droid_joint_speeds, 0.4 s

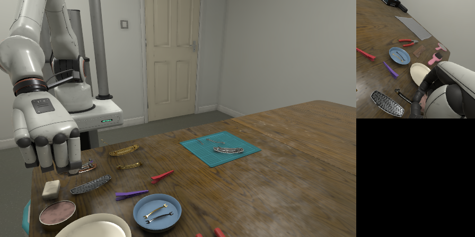R joints 18 14 118 49 26 -84, 625 -84 65, 3 1 -100, 98 22 3, 0, tips 24 56 154, 27 75 156, 9 63 91, -14 60 82, -31 58 74. Torso joints 394. Camera 1123 -87 368, -80 48 -35, 51 86 2

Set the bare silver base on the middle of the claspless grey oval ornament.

[-0.14, 0.02, 0.18, 0.48, -0.36, -0.06, 1.00, 0.000, 0.000, 0.000, 0.000, 0.000, 0.000, 0.000, 0.000, 0.000, 0.000, 0.000, 0.000, 0.000, 0.000, 0.000, 0.000]
